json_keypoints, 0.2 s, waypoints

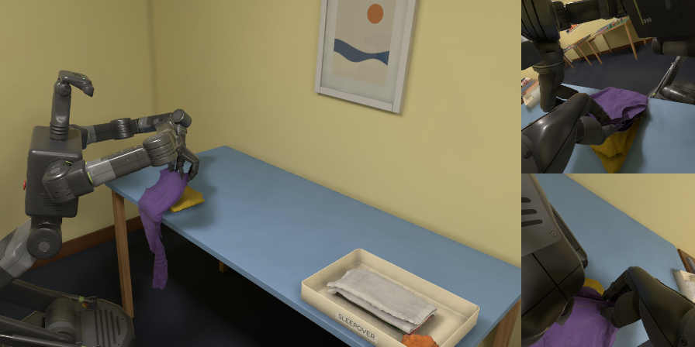R 525 48 892, -16 -6 -99, 98 -15 -15, 3, tips 11 30 124, 21 48 125, 2 49 126, -13 49 123, -28 49 109. L 478 165 893, -17 -7 -98, 26 96 -11, 1, tips 16 -45 123, 15 -61 127, 4 -60 124, -13 -53 122, -28 -55 110. Base. Camera 155 -1793 1721, 32 86 -40, 94 -34 3
{"right": {"points": [544.5, 55.3, 1010.2, 514.0, 50.2, 893.6, 536.8, 46.6, 890.1], "thumb": [10.8, 30.1, 124.2], "index": [21.3, 47.6, 124.8], "middle": [1.7, 49.4, 126.2], "ring": [-12.9, 48.8, 122.5], "little": [-27.8, 49.0, 108.8]}, "left": {"points": [498.3, 172.6, 1010.5, 480.3, 174.5, 891.4, 474.9, 154.7, 893.7], "thumb": [16.4, -45.0, 123.4], "index": [15.4, -61.1, 127.0], "middle": [3.7, -60.2, 123.7], "ring": [-12.9, -53.4, 121.9], "little": [-28.1, -55.2, 109.7]}, "base": [0.0, 0.0, 0.000]}

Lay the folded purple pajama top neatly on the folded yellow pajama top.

{"right": {"points": [561.7, 60.6, 994.1, 530.4, 54.4, 878.0, 549.9, 51.3, 874.7], "thumb": [18.5, 65.4, 109.5], "index": [18.6, 30.2, 116.0], "middle": [5.4, 38.6, 119.7], "ring": [-12.4, 47.6, 121.1], "little": [-27.7, 49.8, 108.7]}, "left": {"points": [515.7, 178.2, 994.2, 495.5, 179.7, 875.5, 490.1, 160.3, 877.9], "thumb": [19.2, -72.5, 108.0], "index": [19.3, -36.9, 117.8], "middle": [4.8, -55.4, 121.8], "ring": [-12.0, -54.2, 121.9], "little": [-28.1, -55.3, 109.7]}}
